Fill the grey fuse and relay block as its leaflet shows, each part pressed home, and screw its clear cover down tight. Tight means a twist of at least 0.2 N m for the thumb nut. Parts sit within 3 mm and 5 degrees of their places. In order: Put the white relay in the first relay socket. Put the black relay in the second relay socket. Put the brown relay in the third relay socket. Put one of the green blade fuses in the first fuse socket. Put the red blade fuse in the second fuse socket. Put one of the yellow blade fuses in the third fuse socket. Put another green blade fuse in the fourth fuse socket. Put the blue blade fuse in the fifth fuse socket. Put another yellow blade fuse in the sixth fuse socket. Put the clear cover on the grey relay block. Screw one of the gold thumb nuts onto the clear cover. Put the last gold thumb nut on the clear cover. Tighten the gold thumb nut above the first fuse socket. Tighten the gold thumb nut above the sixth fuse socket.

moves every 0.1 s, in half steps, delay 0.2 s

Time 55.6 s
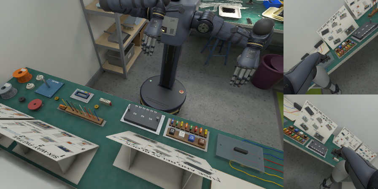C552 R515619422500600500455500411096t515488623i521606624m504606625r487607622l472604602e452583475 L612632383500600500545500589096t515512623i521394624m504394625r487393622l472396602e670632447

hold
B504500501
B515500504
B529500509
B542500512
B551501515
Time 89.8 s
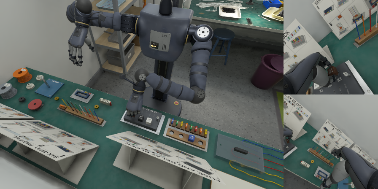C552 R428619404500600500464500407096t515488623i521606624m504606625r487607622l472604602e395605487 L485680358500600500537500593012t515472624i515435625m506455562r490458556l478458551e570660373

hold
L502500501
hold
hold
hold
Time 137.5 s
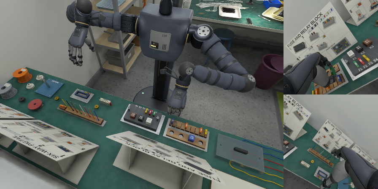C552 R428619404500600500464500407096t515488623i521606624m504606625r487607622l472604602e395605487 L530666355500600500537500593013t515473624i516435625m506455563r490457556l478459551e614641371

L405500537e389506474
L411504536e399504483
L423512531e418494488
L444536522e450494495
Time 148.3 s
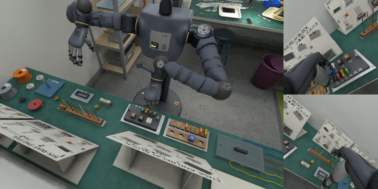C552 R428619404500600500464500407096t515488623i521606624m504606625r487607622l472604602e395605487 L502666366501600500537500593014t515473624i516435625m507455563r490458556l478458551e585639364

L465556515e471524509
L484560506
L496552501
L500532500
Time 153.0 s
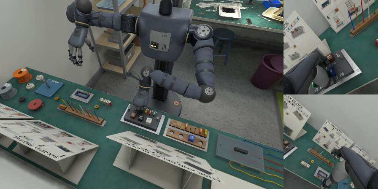C552 R428619404500600500464500407096t515488623i521606624m504606625r487607622l472604602e395605487 L493685370501600501536499593020t515478624i516430625m507456565r490458558l478459552e578649367

Lm500500505
Lr500500502l500500502
Lr500500502
Lm499499502r500500502l500500502
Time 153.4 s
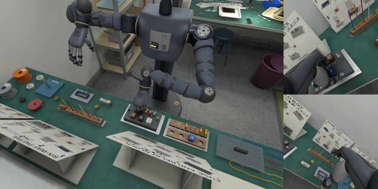C552 R428619404500600500464500407096t515488623i521606624m504606625r487607622l472604602e395605487 L493685370501600501536499593020t515478624i515429625m507457573r490459562l478461556e578649367

L500496500r500500502e501492496
L500474500m500500501r500500502l501500502e496480493
L502448499
L516436494r500501501
L532440488t500503500i500497500r500501501
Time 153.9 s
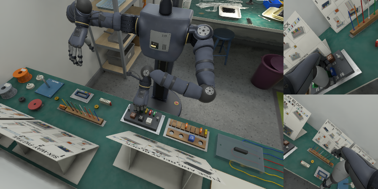C552 R428619404500600500464500407096t515488623i521606624m504606625r487607622l472604602e395605487 L493681370501600501536499593021t515478624i515428625m506457574r490459565l478461559e577645366

L558464478
L581486468
L595498463e608488508
L597498462e614484516
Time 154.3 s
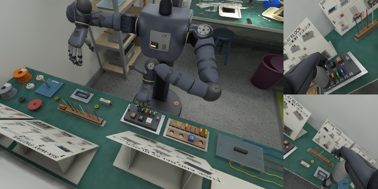C552 R428619404500600500464500407096t515488623i521606624m504606625r487607622l472604602e395605487 L502671366501600501536499593024t515480624i515426625m506457574r490460566l479461559e589642365

L597500462e615486527
L597500464500502500500e614482537
L597500464e612476545
L597500462
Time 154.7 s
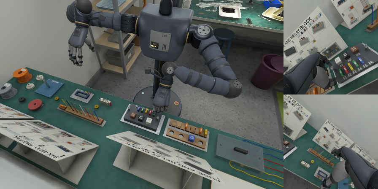C552 R428619404500600500464500407096t515488623i521606624m504606625r487607622l472604602e395605487 L524671358501600501536499593025t515481624i515426625m506457574r490460566l479461559e614638370

L595502462
L595500463
L597500464499500502500
L597500462
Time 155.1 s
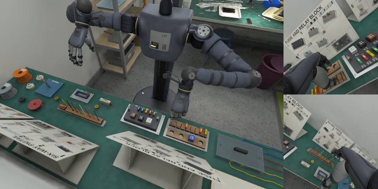C552 R428619404500600500464500407096t515488623i521606624m504606625r487607622l472604602e395605487 L545671349501600501537499593025t515481624i515426625m506457574r490460566l479461559e636632383

L597500462
L595500463
L590502464
L581508468
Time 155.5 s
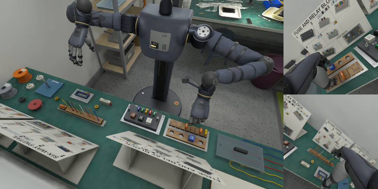C552 R428619404500600500464500407096t515488623i521606624m504606625r487607622l472604602e395605487 L569671340500600501537500593025t515481624i515426625m506457574r490460566l479461559e651624399

L560530477
L540550484
L519556493
L504552499
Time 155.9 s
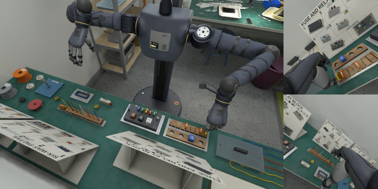C552 R428618404500600500464500407096t515488623i521606624m504606625r487607622l472604602e395605487 L581675335500600501537500593025t515481624i515426625m506457574r490460566l479461559e655620406

L500534500
L500514500498500499500
hold
hold
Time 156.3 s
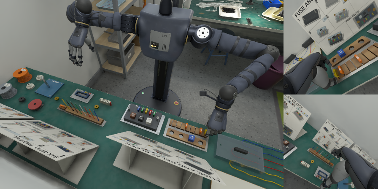C552 R428619404500600500464500407096t515488623i521606624m504606625r487607622l472604602e395605487 L583684335500600500537500593025t515481624i515426625m506457574r490460566l479461559e655621406

L500500500
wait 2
L501514502
L501526502t500496500i500503500
L501526502t500495500i500504500
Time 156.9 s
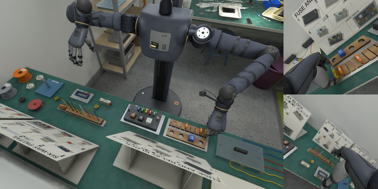C552 R428619404500600500464500407096t515488623i521606624m504606625r487607622l472604602e395605487 L583685335500600500537500593025t515481624i515426625m506457574r490460566l479461559e655621406

L500518500i500504500
Lt500496500i500504500
L500502500t500497500i500504500
Lt500497500i500504500
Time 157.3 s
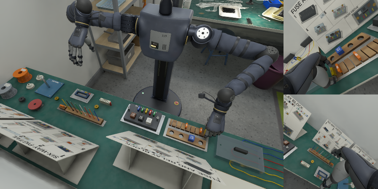C552 R428619404500600500464500407096t515488623i521606624m504606625r487607622l472604602e395605487 L583690335500600500537500593018t515476624i515429625m507457574r490460566l479461559e655622405

Lt500497500i500504500
Lt500499500i500499500
Lt500495499i500505499m500500499r500500499
Lt501489497i502512497m500500497r500500497l500500498
Lt501484496i502517495
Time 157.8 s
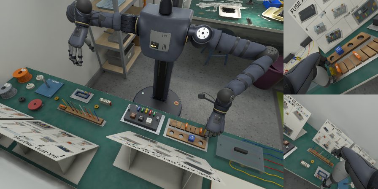C552 R428619404500600500464500407096t515488623i521606624m504606625r487607622l472604602e395605487 L583690335500600500537500593014t515474624i515432625m507457574r490460566l479461559e655622405

L500496500m500500497r500500497l501500497
L500474500t501484496i502516495m500500497r500500497
L500448500m500500497l501499498
L499432502m500500497r500500497l500500498
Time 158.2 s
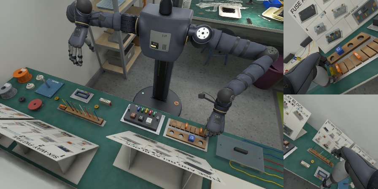C552 R428619404500600500464500407096t515488623i521606624m504606625r487607622l472604602e395605487 L583688335500600500537500593012t515473624i515434625m507457570r490460562l479461556e655621406

L498424501m500500497l500500498
L488426505m500500497r500499497l500500498
L475434510
L449456519m500500497r500499498l500499498
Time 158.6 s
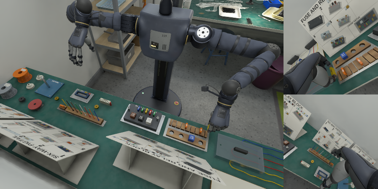C552 R428619404500600500464500407096t515488623i521606624m504606625r487607622l472604602e395605487 L582672335500600499537500593012t515473624i515434625m507457566r490460559l479460554e656619407

L426480528
L413494532e462524440
L408498535m500499499r500499499l500499499e452526433
L405498537
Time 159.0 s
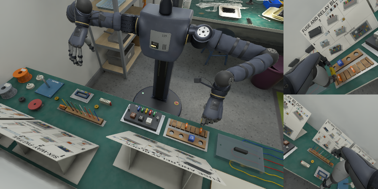C552 R428619404500600500464500407096t515488623i521606624m504606625r487607622l472604602e395605487 L568666341500600500537500593012t515473624i515434625m507457563r490459557l478459552e650623398

L405502537
L405500537m500499500r499499499
L405500537
L405500537
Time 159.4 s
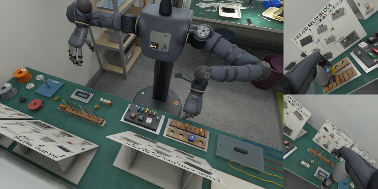C552 R428618404500600500464500407096t515488623i521606624m504606625r487607622l472604602e395605487 L544666350500600500537500593013t515473624i515434625m507455563r490458556l478458551e636630382

L405500537
L405500538
L405500538
L405500537e389508466
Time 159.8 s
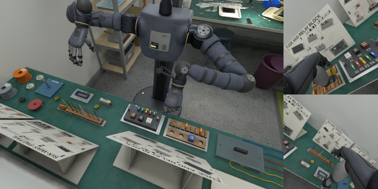C552 R428619404500600500464500407096t515488623i521606624m504606625r487607622l472604602e395605487 L526666357500600500537500593013t515473624i515434625m507455563r489458556l478458551e614637370

L405500537e389502474
L405500537
L407500537
L414504533e406482493
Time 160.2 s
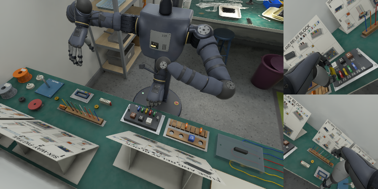C552 R428619404500600500464500407096t515488623i521606624m504606625r487607622l472604602e395605487 L505666365500600500537500593013t515473624i515434625m507455563r489458556l478458551e589638364

L428514528e426474497
L449534519
L469554514
L486560507
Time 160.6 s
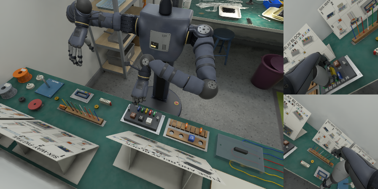C552 R428619404500600500464500407096t515488623i521606624m504606625r487607622l472604602e395605487 L488671372501600500537500593013t515473624i515434625m507455563r489458556l478458551e572636364

L498550501
L502532501
L500514500
hold
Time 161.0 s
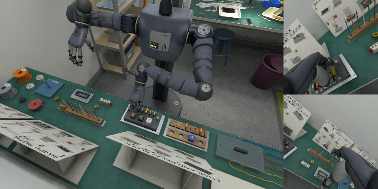C552 R428619404500600500464500407096t515488623i521606624m504606625r487607622l472604602e395605487 L487680372500600500537500593013t515473624i515434625m507455563r489458556l478458551e571642365

hold
L502500501
hold
hold
hold
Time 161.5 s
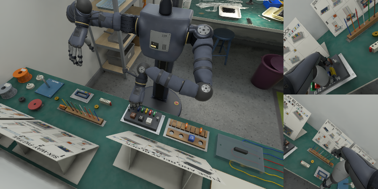C552 R428619404500600500464500407096t515488623i521606624m504606625r487607622l472604602e395605487 L487681372500600500537500593013t515473624i515434625m507455563r489458556l478458551e571642365

L500502500501498498500
L500506500501498496500
L500508500
L500510500
L502510501
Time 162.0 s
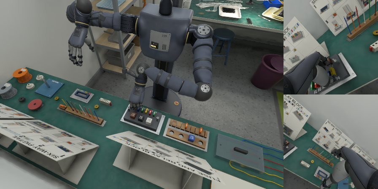C552 R428619404500600500464500407096t515488623i521606624m504606625r487607622l472604602e395605487 L487682372502600500536499593013t515473624i515434625m507455563r489458556l478458551e571643366

L502510501
hold
hold
hold
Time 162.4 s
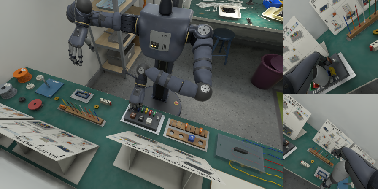C552 R428618404500600500464500407096t515488623i521606624m504606625r487607622l472604602e395605487 L487683372502600500536499593013t515473624i515434625m507455563r489458556l478458551e571643366

Lt503474491i504525491r500499500
L502508501t504463483i506535483
L500510500t505462483i507536483
L500510500i507537482
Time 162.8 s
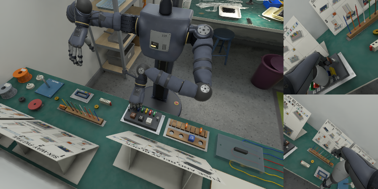C552 R428619404500600500464500407096t515488623i521606624m504606625r487607622l472604602e395605487 L487683372502600500536499593012t515472624i515434625m507455563r490457556l478458551e571644366

L500510500
L502514501t505463483
L502518501
L502520499
